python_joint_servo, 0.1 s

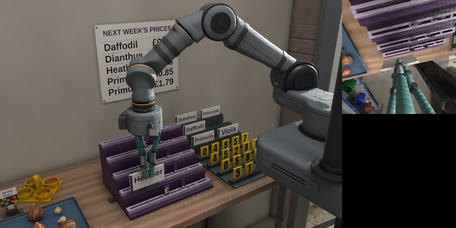R joints 12 -80 49 83 -15 57 23, 377 373 135, 0 0 -100, 51 -86 0, 11. Torso joints 823. Base. Camera -351 717 623, 80 -48 -36, -52 -86 -2
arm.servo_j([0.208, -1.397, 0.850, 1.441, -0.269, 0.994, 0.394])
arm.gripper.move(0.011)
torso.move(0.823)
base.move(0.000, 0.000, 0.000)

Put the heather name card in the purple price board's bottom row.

arm.servo_j([0.214, -1.404, 0.858, 1.444, -0.259, 0.973, 0.400])
arm.gripper.move(0.000)
